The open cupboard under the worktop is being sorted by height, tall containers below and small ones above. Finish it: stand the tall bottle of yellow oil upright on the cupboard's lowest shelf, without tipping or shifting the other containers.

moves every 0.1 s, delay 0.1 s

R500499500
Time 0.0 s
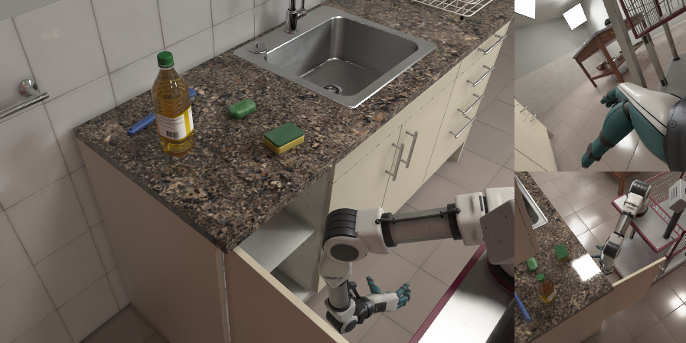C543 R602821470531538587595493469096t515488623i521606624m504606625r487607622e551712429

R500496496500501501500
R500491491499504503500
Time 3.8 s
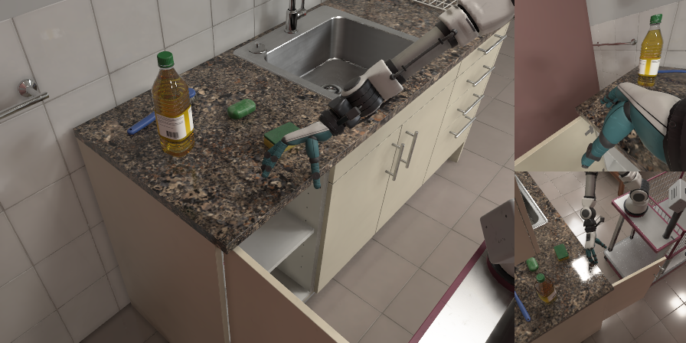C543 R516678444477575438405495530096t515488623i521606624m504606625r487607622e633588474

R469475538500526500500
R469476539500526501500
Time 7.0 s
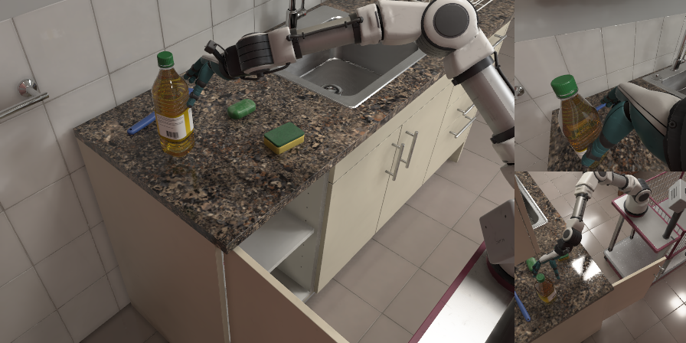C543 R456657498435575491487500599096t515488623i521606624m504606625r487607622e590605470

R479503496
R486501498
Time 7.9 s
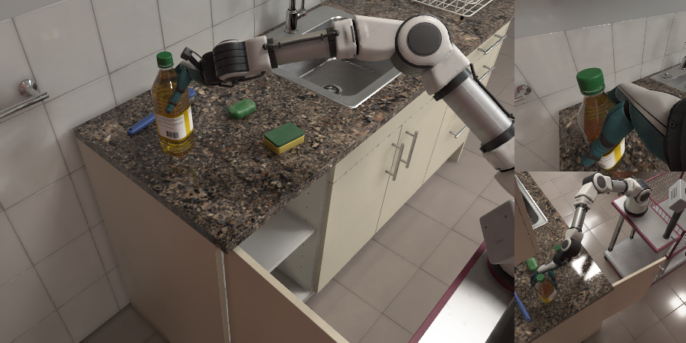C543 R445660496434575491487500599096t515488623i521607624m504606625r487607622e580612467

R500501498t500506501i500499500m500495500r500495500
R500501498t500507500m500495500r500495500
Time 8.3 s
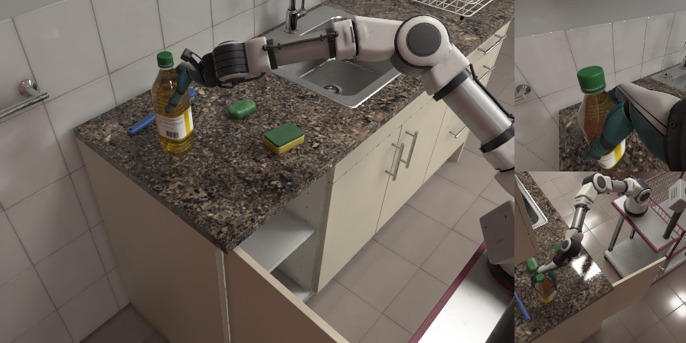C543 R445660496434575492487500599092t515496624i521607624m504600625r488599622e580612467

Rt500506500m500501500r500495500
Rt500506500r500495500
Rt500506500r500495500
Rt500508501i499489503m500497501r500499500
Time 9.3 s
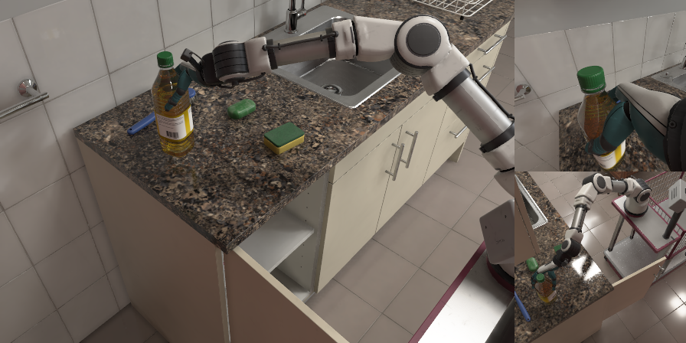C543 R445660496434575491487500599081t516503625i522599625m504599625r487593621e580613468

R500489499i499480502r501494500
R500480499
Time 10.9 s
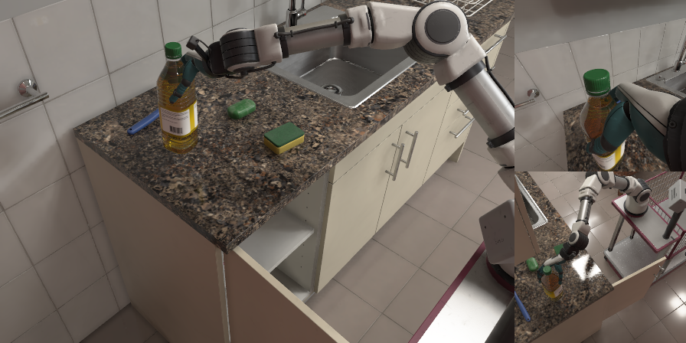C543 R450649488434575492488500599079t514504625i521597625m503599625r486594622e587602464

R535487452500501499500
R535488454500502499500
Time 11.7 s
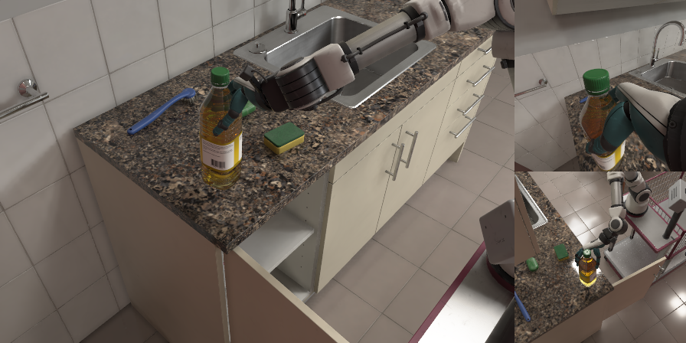C543 R481643448433574495493500600079t515504625i521597625m503598625r486593621e608578444

R540502457500502499500
R540507459
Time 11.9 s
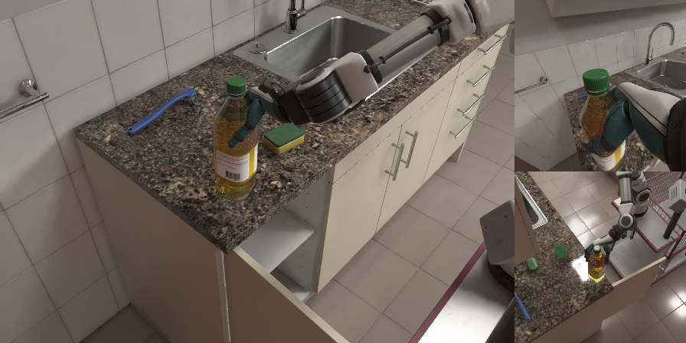C543 R487643441433574496494500600079t515504625i521597625m503598625r486593621e613573438

R540514462500501499500
R540523467500502499500
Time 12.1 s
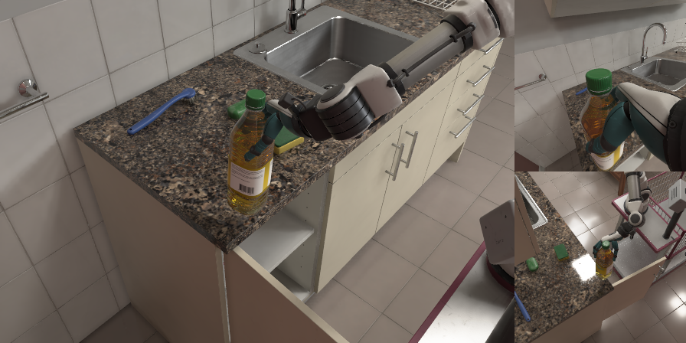C543 R497645430433574497495500600078t516505625i520598625m503599626r486594622e618570431

R536532475
R531540482500501500500e490503502
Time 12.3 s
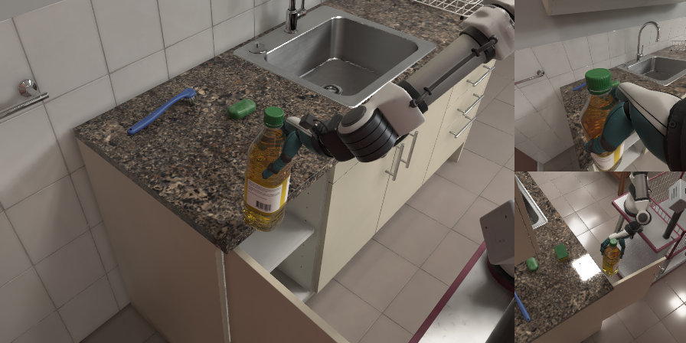C543 R506651423433575498497500600078t516505625i520598625m503599626r486594622e621568425

R526547489
R521550493500501499500t502541492i500481502r503493500
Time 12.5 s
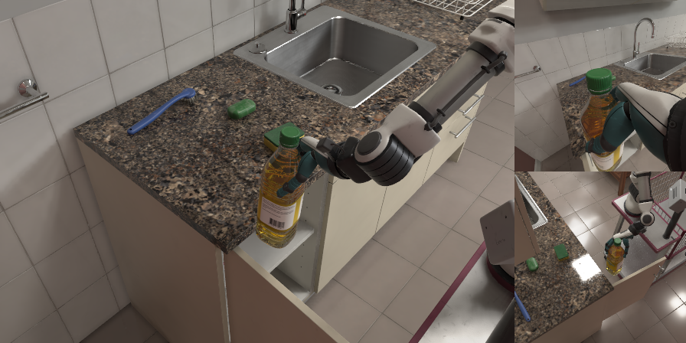C543 R512660419433574499498500600078t516505625i520598625m503599626r486594622e620568425

R517551497
R514554500e452527526
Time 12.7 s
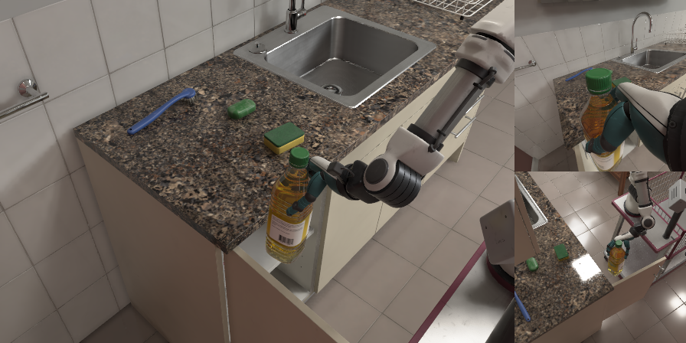C543 R516668418433574499498500600078t516505624i520598625m503599626r486594622e613571429

R511554502
R510554503
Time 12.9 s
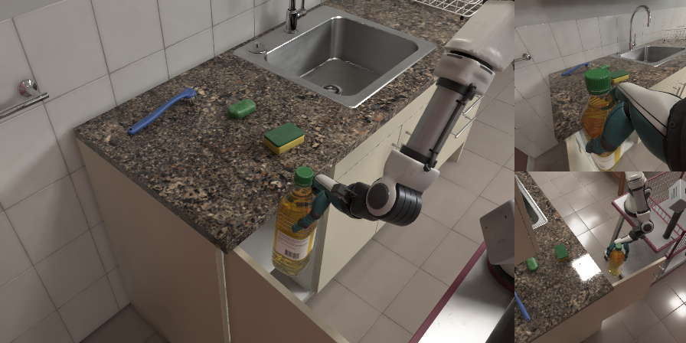C543 R520683418433575499499500600078t515505624i521598625m503599626r487594622e603576434

R509553503e448542519
R508553504
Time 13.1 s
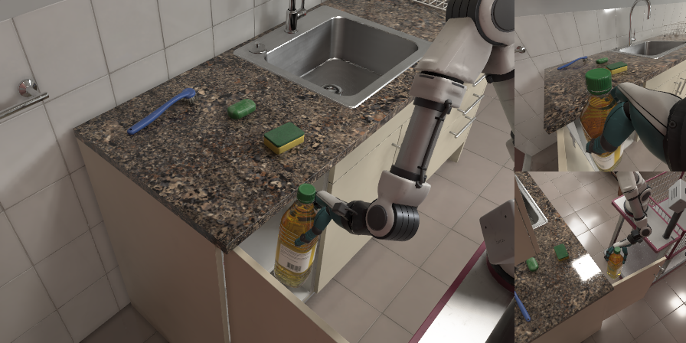C543 R521695419433575499498500600078t515505624i521598625m503599626r487594622e592584439

R506554506
R505554507
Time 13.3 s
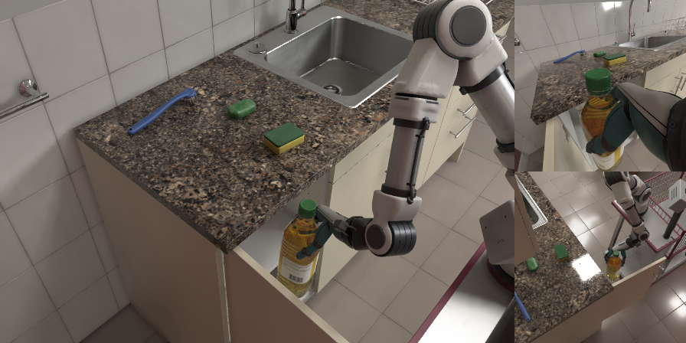C543 R523707420434575499498500600078t515505624i521598625m503599626r487594622e581594443

R505554508e460555513
R506553509e465557513
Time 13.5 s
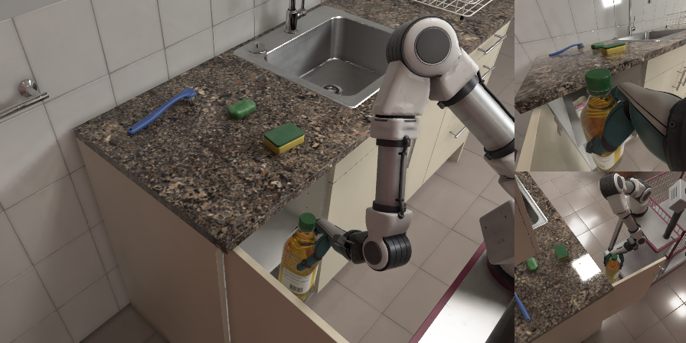C543 R523716421434575499498500600078t515505624i521598625m503599626r487594622e571604445

R506552510e471556511
R505551510
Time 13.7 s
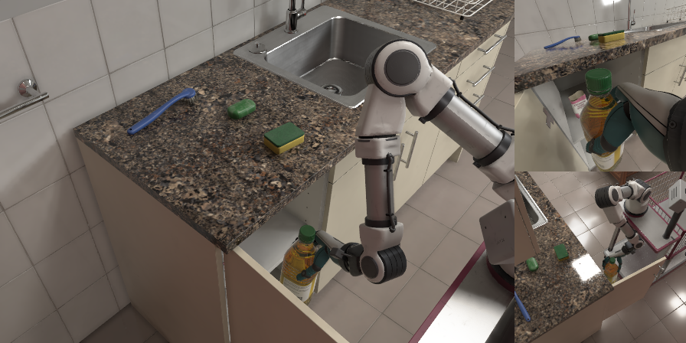C543 R524732423434575499498500600078t515505624i521598625m503599626r487594622e563617448

R504552511
R504551512
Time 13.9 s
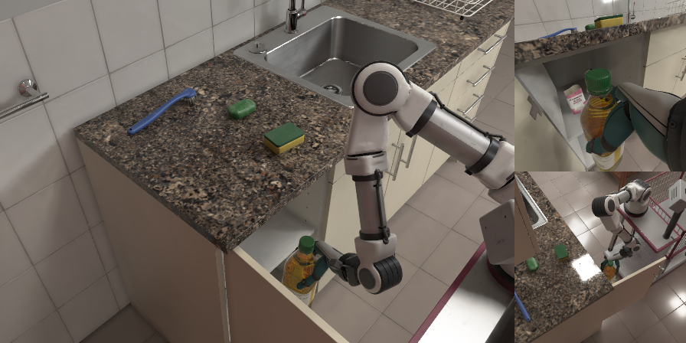C543 R525744426434575499498500600078t515505624i521598625m503599626r487594622e558629450

R505553514
R504552514500501500500e491554509
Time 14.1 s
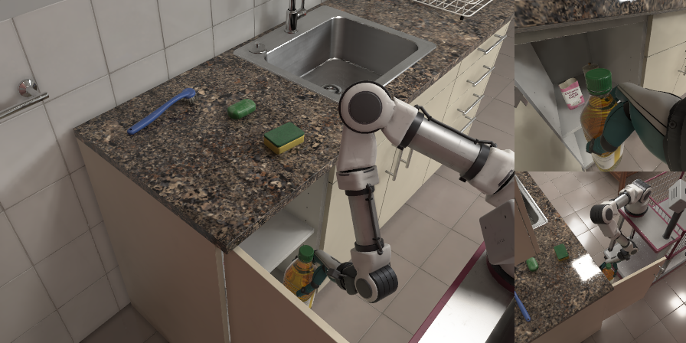C543 R525752427434575499498500600078t515505624i521598625m503599626r487594622e554640451

R504550514
R505550515t502541493i499482502m501485500r502491500
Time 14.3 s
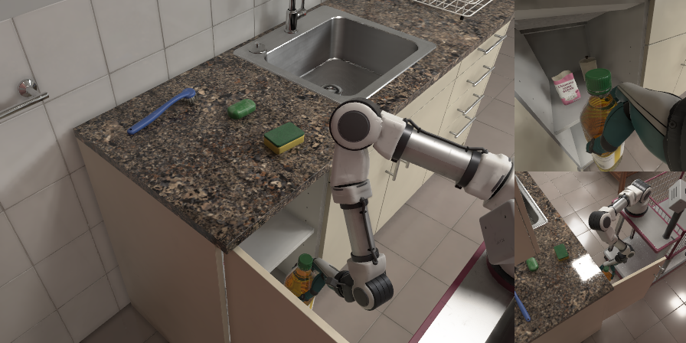C543 R526765430433575499498500600078t515505624i521598625m503599626r487595622e552652453

R505551516
R505551517
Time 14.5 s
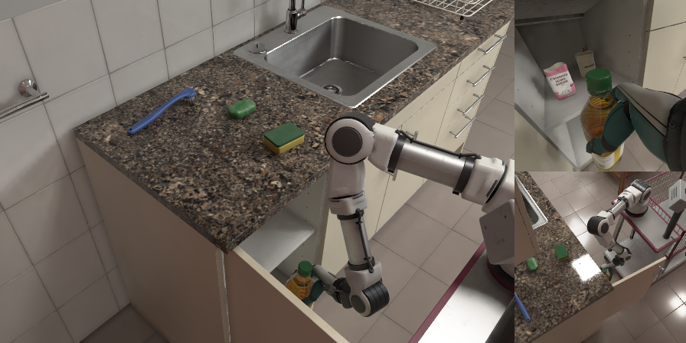C543 R527779434433575499499500600078t515505624i521598625m503599626r487594622e551662454

R504549517
R505550518
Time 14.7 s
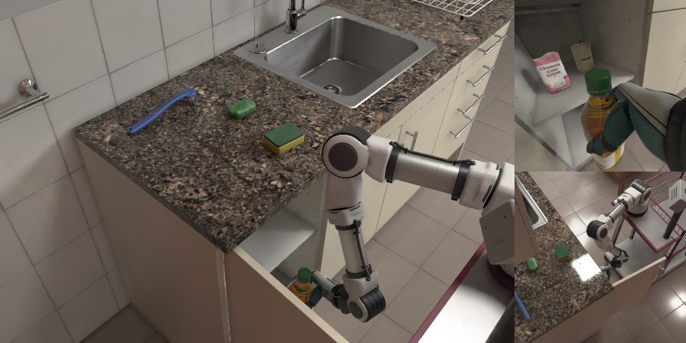C543 R527791438433574499499500600078t514505624i521598625m504599626r487595622e551673455

R505550520
R506549521t504541493
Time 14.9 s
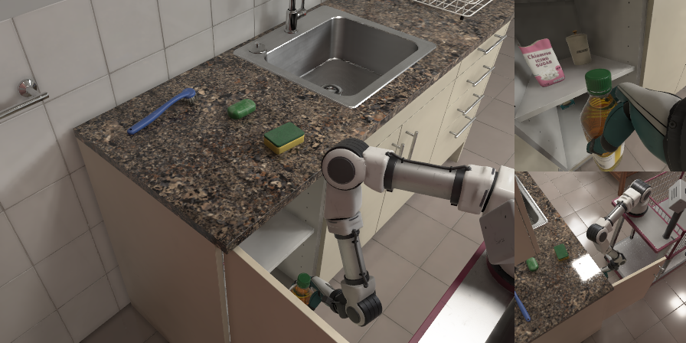C543 R528802442433574499499500600078t514505624i521598625m504599626r487595622e552682455

R506548521
R506548521
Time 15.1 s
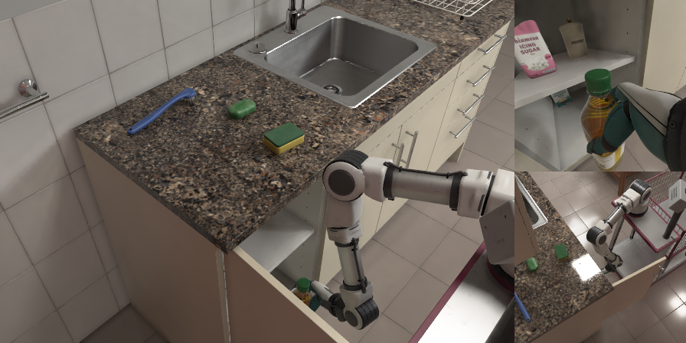C543 R529814446433574499499500600078t513505624i521598625m504599626r487595622e554692456

R505542519
R505535517
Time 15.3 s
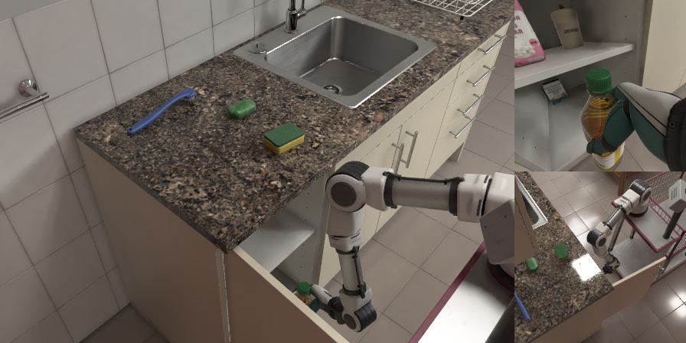C543 R530825451433574499499500600078t514505624i521598625m504599626r487595622e557701456

R504523512
R503513508
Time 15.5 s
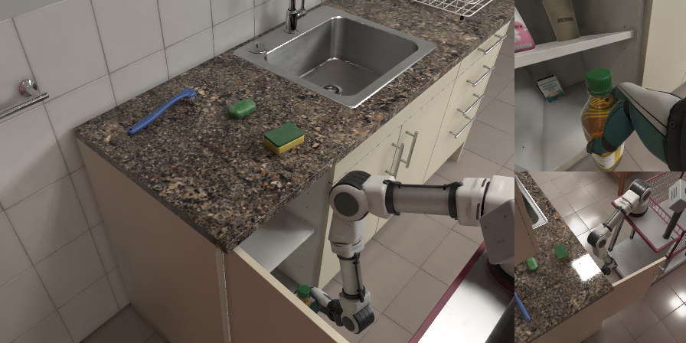C543 R531834454433574499499500600078t514505624i521598625m504599626r487595622e560708456

R502503504t505541493i499483502m500485499
R501498501
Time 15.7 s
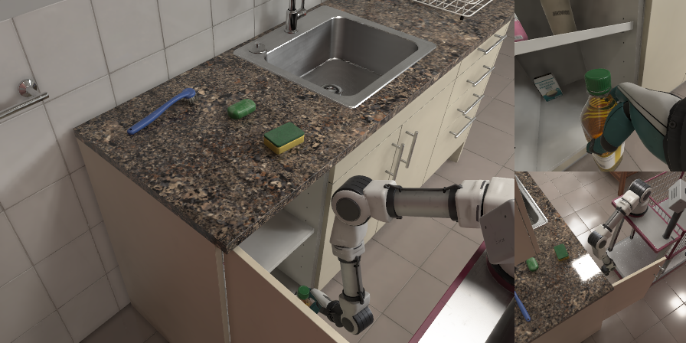C543 R531838456433575499499500600078t514505624i521598625m504599626r487595622e561711456

hold
hold
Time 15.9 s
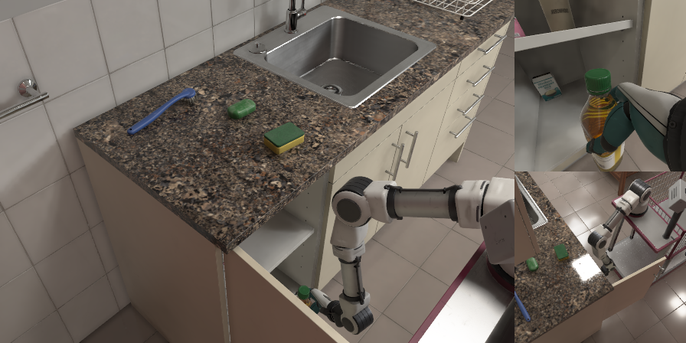C543 R531839457433575499499500600078t515505624i521598625m503599625r487594622e561712456

hold
hold
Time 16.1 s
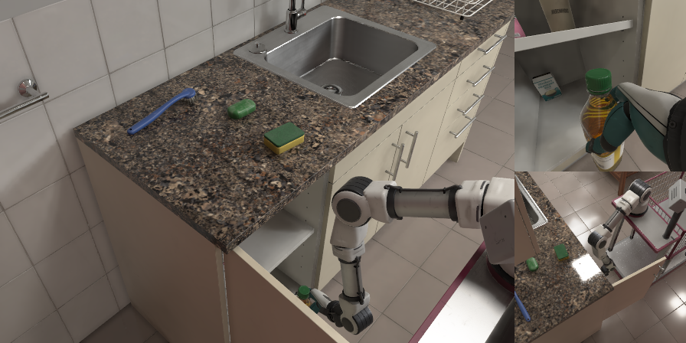C543 R531838456434575499499500600078t515505624i520598625m503599625r487594622e561712456

R501496500
R501496501
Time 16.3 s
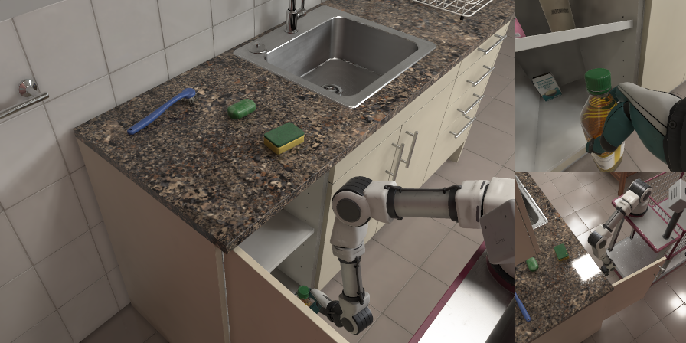C543 R531838456434575499499500600078t515505624i520598625m503599625r487594622e561712456

hold
hold
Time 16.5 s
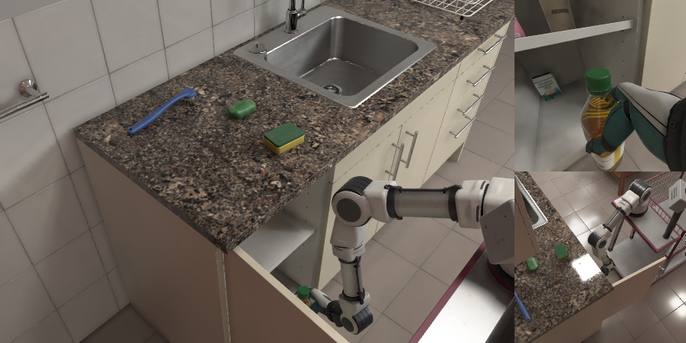C543 R531838457434575499499500600078t515505624i520598625m503599625r487594622e561712456

hold
R494497501
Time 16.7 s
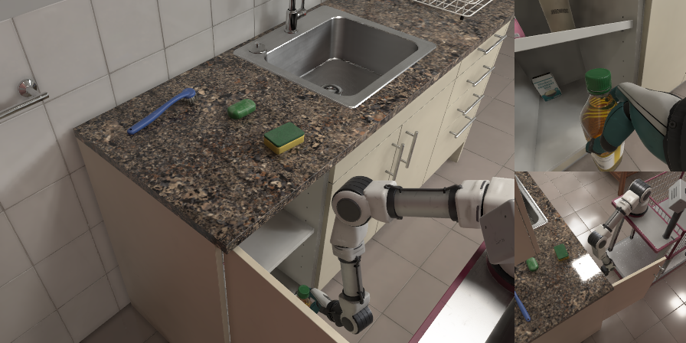C543 R531838457434575499499500600078t515505624i520598625m503599625r487594622e561712456

R486497503500499500500
R476497507500498500500
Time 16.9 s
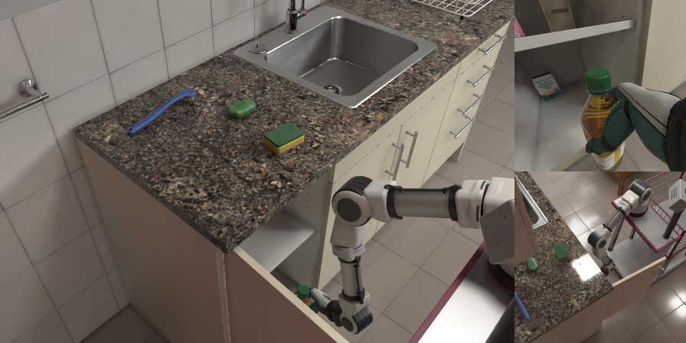C543 R530839457434575499499500600078t515505624i520598625m503599625r487594622e561711456

R468497509501497500500
R462496510501496500500t502541493r503490501
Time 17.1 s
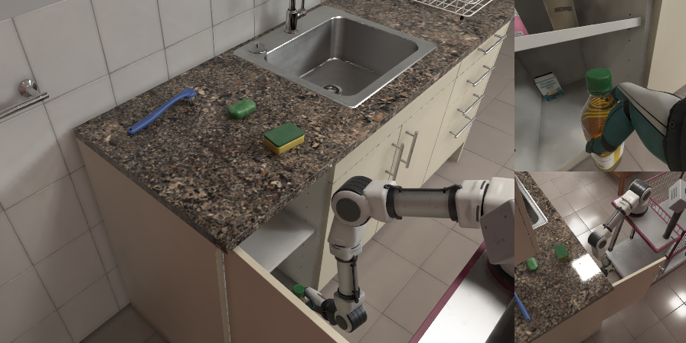C543 R525839458433575498498501600078t515505624i520598625m503599625r487594622e561711456

R461496511500496500500
R460497511500496500500
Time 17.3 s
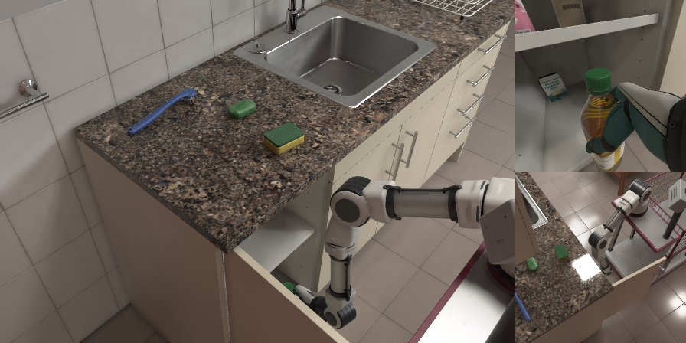C543 R517839460434575497495500600078t515505624i520598625m503599625r487594622e560710454

R461498511500496499500m501485500r503492501
R461497511500496500500
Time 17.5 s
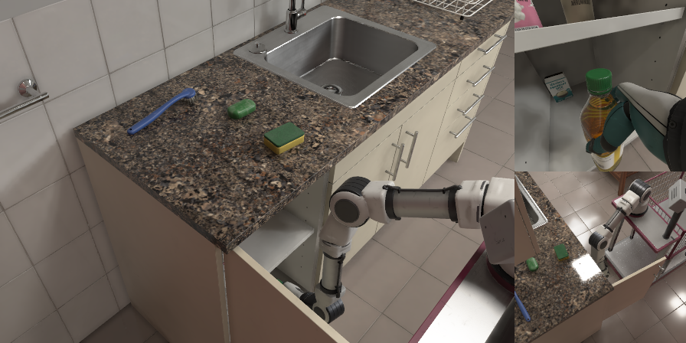C543 R511839462434575495493500600078t515505624i520598625m503599625r487594622e559710453

R462497511501497500500
R466499509501497500500
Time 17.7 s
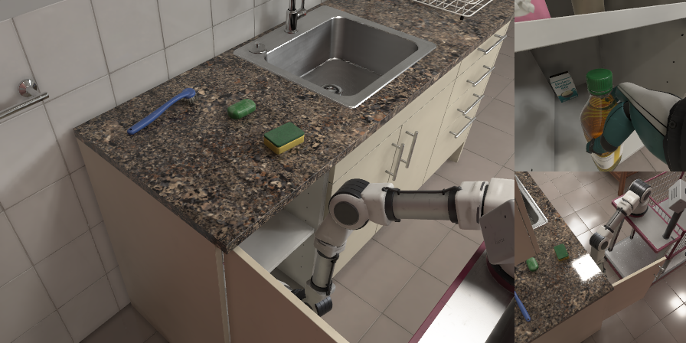C543 R502840465434575493490501599078t514505624i520598625m503599626r487595622e559711452

R473501507500497500500
R484504505
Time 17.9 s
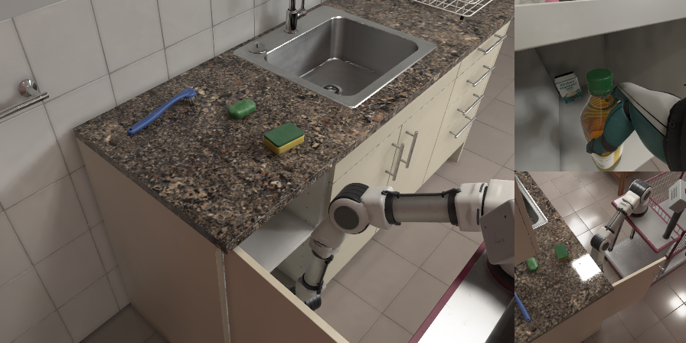C543 R492840467434575491487500599078t514505624i521598625m503600626r487595622e559713450

R494506502
R500506501
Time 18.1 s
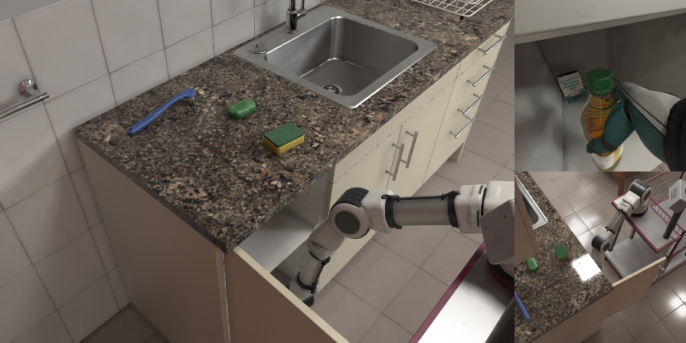C543 R488842468434575490485501599078t514505624i521598625m503600626r487595622e559716449

R501504500
R501501500
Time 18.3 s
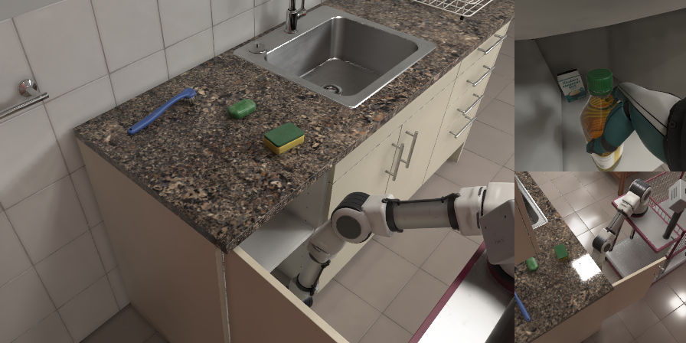C543 R487844468435575490485501599078t514505624i521598625m503600626r487595622e560718448

Ri498484502r502493500
hold
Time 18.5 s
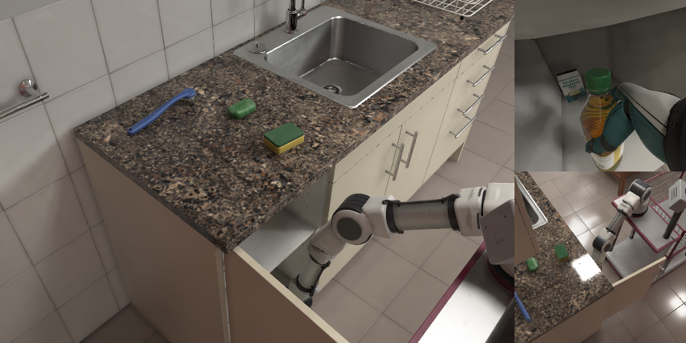C543 R487844469434575490485500599078t516505625i521598625m504599626r488595622e561719448

hold
R501501499t500531496i499488502m500488500r501494500
Rt500511500i499496501m500496500r500498500
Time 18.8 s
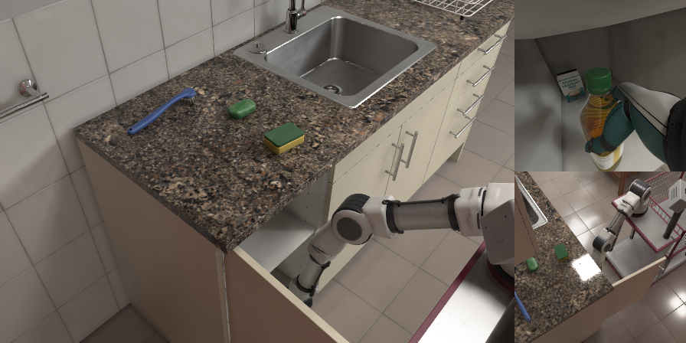C543 R487844469434575490485500599078t516505625i521599625m504599626r488595622e561719447

R501500499t500499500i500501500m500501500r500501500
R501499499t499497500i500503500m500503500r500503500
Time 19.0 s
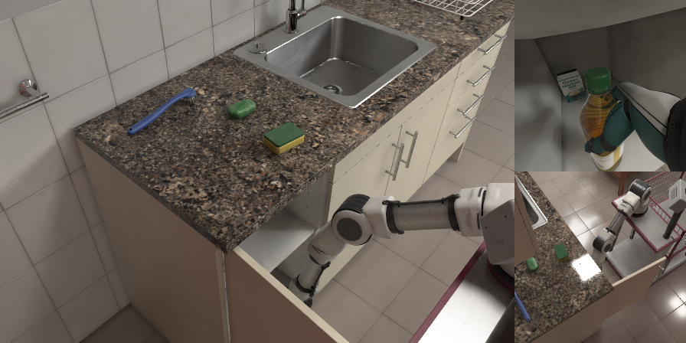C543 R487844469434575490485500599079t517505624i522599625m504600626r487595622e561719447

Rt499496499i500503500m500505500r500506500
R501498499t499481497i499506499m500506500r500511500
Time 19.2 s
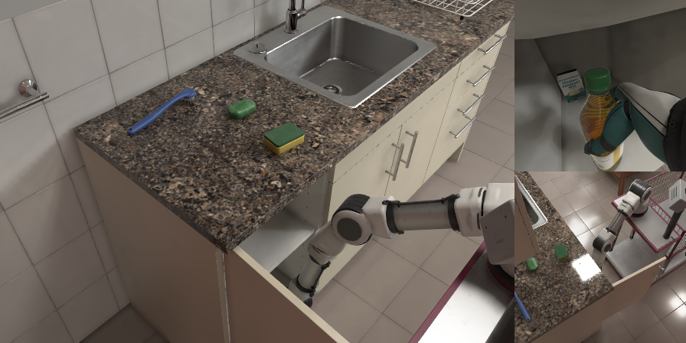C543 R487844469434575490485500599084t517502624i522601625m504601626r487596622e561719447

R503497500500502500500t499480496i499504499m500504500
R506497500500504500500t499487497
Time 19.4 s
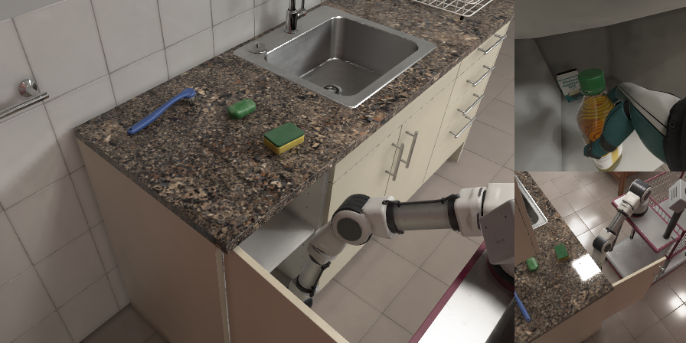C543 R487844469435575490485500599089t516500624i522604625m504604626r487599622e561719447

R513498499500508500500t500499500i500499500
R519497498500512500500t500504502
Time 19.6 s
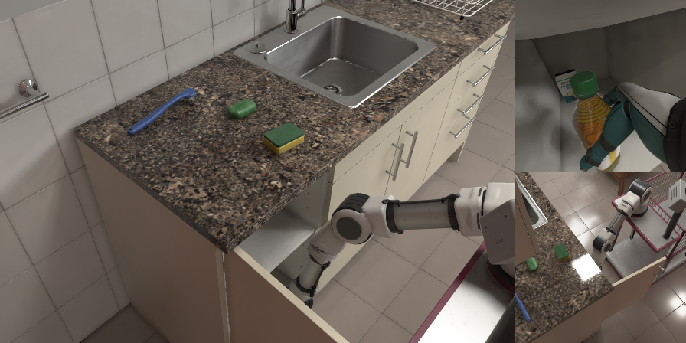C543 R488844469434575492488500599096t516483621i521607624m504606626r487606622e560718448

R525495496500515501500
R531494493500516500500
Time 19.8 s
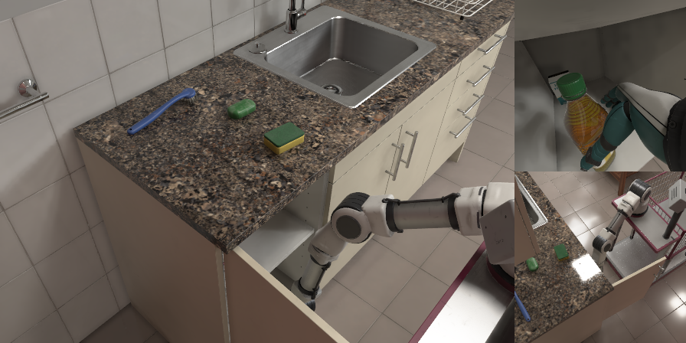C543 R492844469434575497496500600096t515485622i521606624m504606626r487607622e560717448

R537494488500515500500
R542492484501515500500
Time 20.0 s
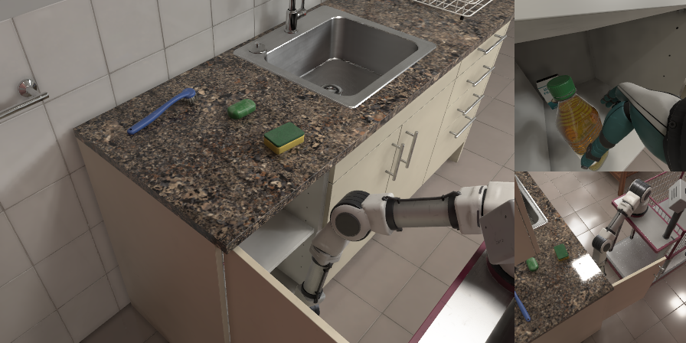C543 R499843468434575505508501600096t515487623i521606624m504606626r487607622e559716448

R543490483501511500500
R543489483500508500500
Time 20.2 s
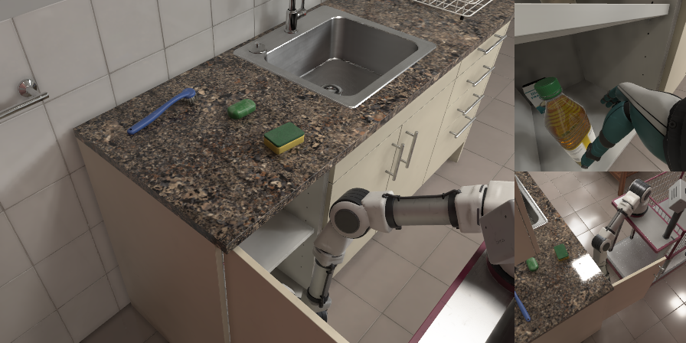C543 R508841465435575512519500598096t516487623i521606624m504606626r487607622e559714449

R538490485500505500500
R530492488
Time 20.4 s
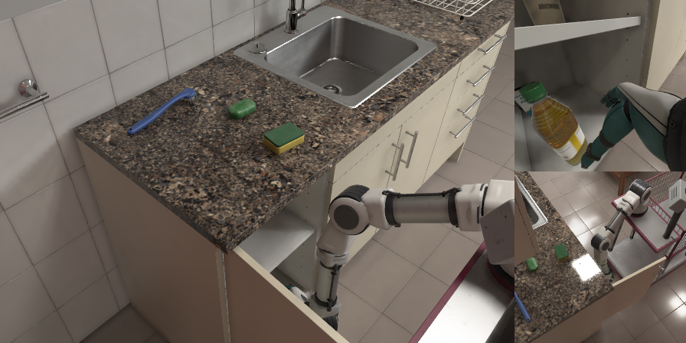C543 R517839461436575516525500597096t516487623i521606624m504606626r487607622e559713450

R521494493
R514495496
